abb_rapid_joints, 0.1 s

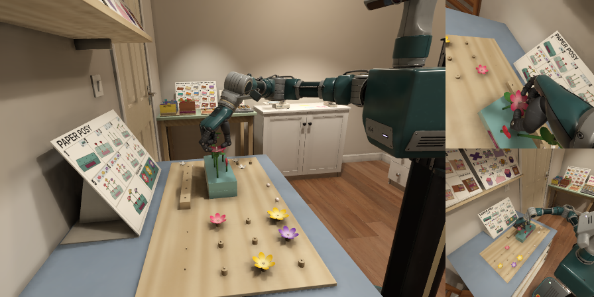R joints 88 40 -81 104 74 -63 26, 565 -15 154, 0 1 -100, 76 64 1, 20, tips 17 22 106, 17 71 108, 7 44 71, -10 41 62, -21 40 57. Torso joints 615. Base. Camera 490 691 404, 7 -94 -32, -100 -7 -3
MoveAbsJ [87.6,40.1,-81.0,104.0,74.4,-63.4,26.3], vmax, fine, tool0;
g_MoveTo 19.9;
Set_thumb [16.6,22.5,106.3];
Set_index [16.8,70.6,107.7];
Set_middle [6.6,44.1,70.7];
Set_ring [-10.1,40.9,62.4];
Set_little [-21.2,40.0,56.6];
Set_torso [615.5];
Set_base [0.0,0.0,0.0];

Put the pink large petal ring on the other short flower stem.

MoveAbsJ [87.6,40.2,-81.0,104.1,74.3,-63.3,26.4], vmax, fine, tool0;
g_MoveTo 23.4;
Set_thumb [16.6,18.5,106.3];
Set_index [16.8,73.6,107.7];
Set_middle [6.6,43.1,72.7];
Set_ring [-10.1,40.9,64.5];
Set_little [-21.2,40.0,58.6];
